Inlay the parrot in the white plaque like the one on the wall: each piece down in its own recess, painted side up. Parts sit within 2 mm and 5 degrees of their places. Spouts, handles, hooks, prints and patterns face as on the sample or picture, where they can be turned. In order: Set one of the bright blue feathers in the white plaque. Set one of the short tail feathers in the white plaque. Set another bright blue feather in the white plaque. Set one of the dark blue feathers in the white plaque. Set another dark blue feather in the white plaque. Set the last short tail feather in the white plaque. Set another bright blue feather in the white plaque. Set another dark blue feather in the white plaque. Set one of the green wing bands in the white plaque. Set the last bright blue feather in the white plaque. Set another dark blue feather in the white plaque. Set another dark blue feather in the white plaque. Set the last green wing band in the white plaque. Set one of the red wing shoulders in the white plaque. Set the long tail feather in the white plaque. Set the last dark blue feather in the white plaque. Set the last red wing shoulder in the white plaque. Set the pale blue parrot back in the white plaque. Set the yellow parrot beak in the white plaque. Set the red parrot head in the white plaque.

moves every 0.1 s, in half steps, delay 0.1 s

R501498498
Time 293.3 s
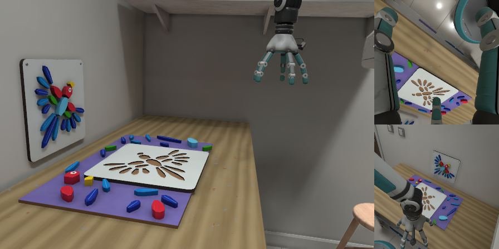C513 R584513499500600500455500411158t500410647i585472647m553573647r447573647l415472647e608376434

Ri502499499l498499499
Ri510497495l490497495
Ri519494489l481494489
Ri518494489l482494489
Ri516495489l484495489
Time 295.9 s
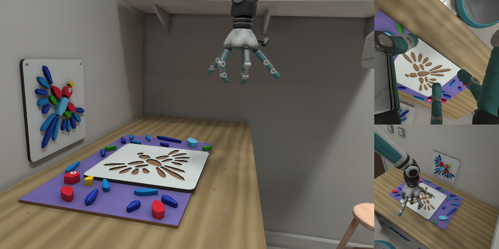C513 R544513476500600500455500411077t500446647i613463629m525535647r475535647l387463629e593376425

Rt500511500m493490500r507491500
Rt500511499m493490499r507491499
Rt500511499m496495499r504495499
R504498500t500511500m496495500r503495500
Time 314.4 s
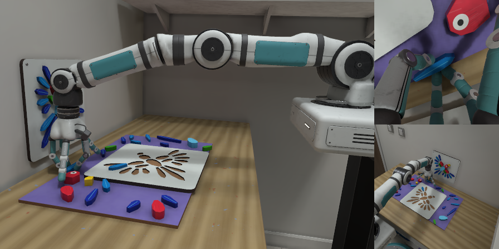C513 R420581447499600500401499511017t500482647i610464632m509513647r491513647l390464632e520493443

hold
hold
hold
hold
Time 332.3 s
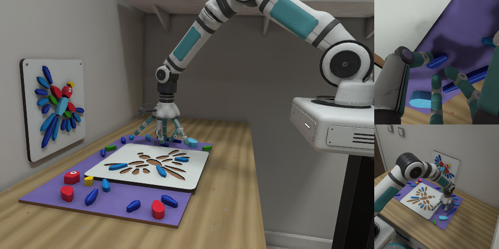C513 R485578517500600500545500589029t500478647i612464630m513517646r487518647l388464630e548445477

hold
R501498498
hold
hold
R503498499
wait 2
R503502499
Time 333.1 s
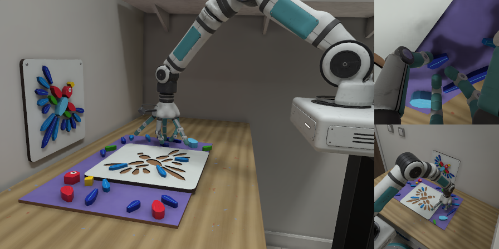C513 R485578516500600500545500589029t500478647i612464630m513517646r487518647l388464630e548445477

R503506499
R502510501
R500510500
R503510499
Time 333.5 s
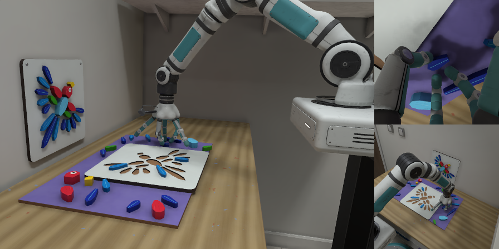C513 R485579516500600500545500589029t500478647i612464630m513517646r487518647l388464630e548446477

R503508499
hold
hold
Rt500502500m499499500r501498500
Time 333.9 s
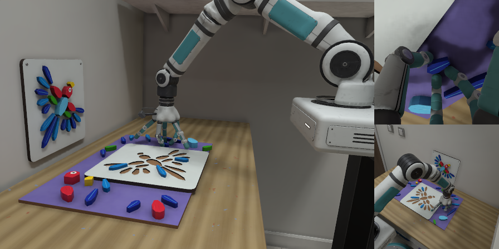C513 R485581516500600500545500589029t500478647i612464630m513517646r487518647l388464630e547447477

Rt500505500m497496500r503496500
Rt500505500
Rt500505500m497496500r504496500
Rt500505500m497496500r504496500
Rt500501499m499499499r501499499
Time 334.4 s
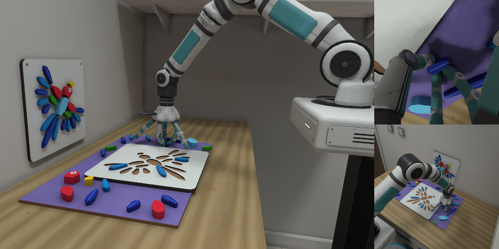C513 R485581516500600500545500589020t500482647i612464630m510514647r489515647l388464630e547447477

Rt500502498i499500501m499499498r501498498l501500501
Ri498501502r500498498l502500502
Ri497501503m500499499l503501503
Rm500499500
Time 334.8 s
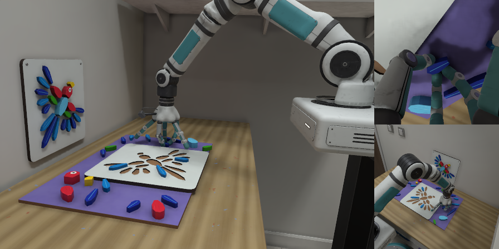C513 R485581516500600500545500589019t500482647i611464630m510514646r490514647l388464630e547447477

Rl501500500
hold
R501492494l501500500
R499484484500504500500
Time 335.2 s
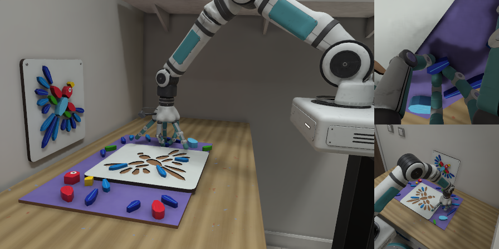C513 R485581516500600500545500589019t500483647i609465633m510514647r490514647l391464632e547447477

R498476462500510500500
R496472437500518500500
R491474410499524502500
R489480391499528502500
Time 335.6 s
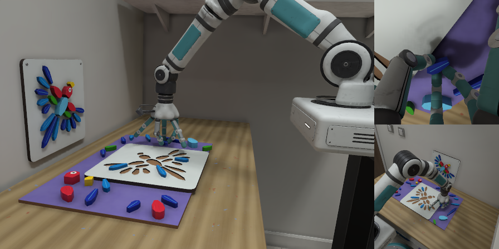C513 R484577508500600500551500586019t500483647i609465633m510514647r490514647l392465632e548442472

R488490382500530500500
R487496380500530500500
R489498380498530499500
R490498383498530499500
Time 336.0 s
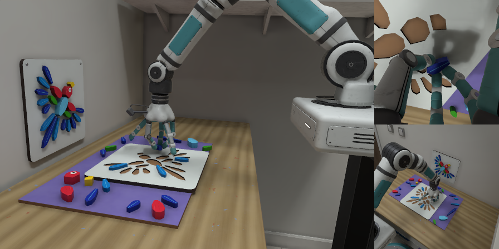C513 R481574483500600501569500572019t500483647i609465633m510514647r490514647l392465632e548437460

R489498385500532500500
R488500387499530502500
R490504403497526501500
R495508425498520499500
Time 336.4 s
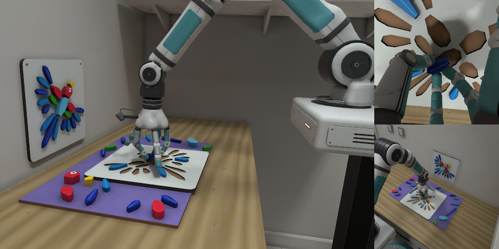C513 R478574457500600501584500555019t500483647i609465633m510514647r490514647l392465632e546436448

R499510455498512499500
R498508479499506502500
hold
hold
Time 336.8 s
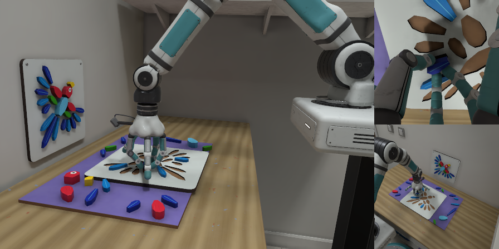C513 R477577446500600501589500546019t500483647i609465633m510514647r490514647l392465632e544437442

hold
R502498501
hold
R502500501498502499500
R503504503
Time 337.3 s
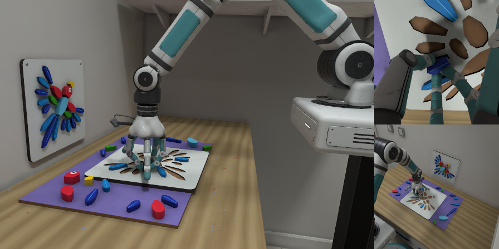C513 R477577446500600500589500545019t500483647i609465633m510514647r490514647l392465632e544437442

R503506503500502500500
R502506501
R502504501500502500500
R502502501t500501500r500499500l500500501
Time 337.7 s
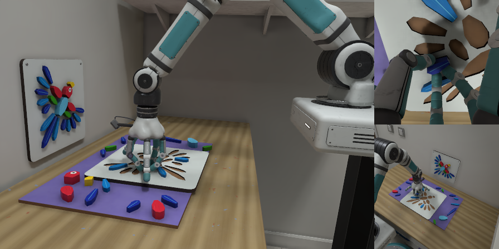C513 R477578446500600500590500544019t500483647i609465633m510514647r490514647l392465632e543438442

Rm500499500
Rt500499500m500501500r500501500l501500500
Rm501501500
Rr499501500l502501501
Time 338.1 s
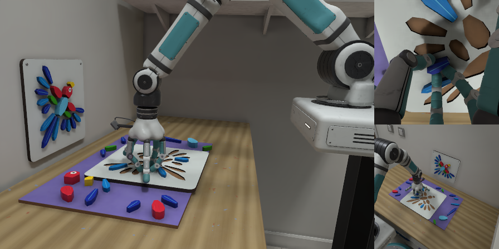C513 R477579446500600500590500543020t500482647i609465633m510514647r490515647l391464633e543438442

Rl498500498
Rl496499496
hold
hold
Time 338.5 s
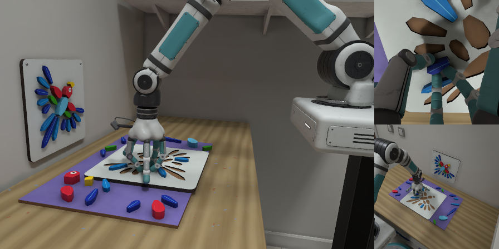C513 R477579446500600500590500543022t500481647i609465633m511515647r489515647l396466637e543438442

R501500503
R503500503
Rt500499500
hold
